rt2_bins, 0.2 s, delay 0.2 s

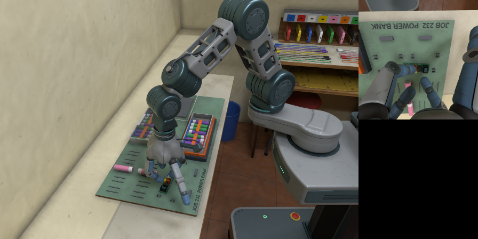R 533 109 54, 4 2 -100, 86 50 5, 21, tips 0 -20 158, 126 0 136, 0 20 157, -20 0 125. Base. Camera 458 687 686, 4 -81 -59, -100 -2 -3

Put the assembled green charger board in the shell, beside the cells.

0 126 121 128 129 124 70 221 128 128 128 128 128 128 128 128 128 128 128 128 128 128 128
